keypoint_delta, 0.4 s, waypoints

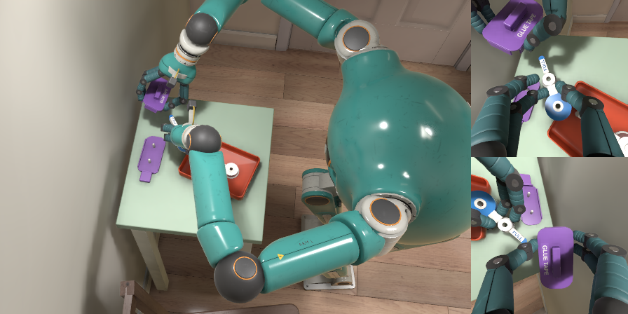R -155 1158 724, -47 83 -30, -87 -40 28, 49, tips 0 -24 145, 12 42 147, -12 42 147. L -99 1190 653, -28 80 53, 96 28 10, 16, tips 0 18 148, 12 -24 147, -12 -7 145. Base. Camera 2059, 3 90 44, 100 -3 0

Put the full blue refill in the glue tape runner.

R500500500487494504513506496t500523491i500482498m500482498 L433505478533496506564504523t500496498i500500500m500506497 B500500500
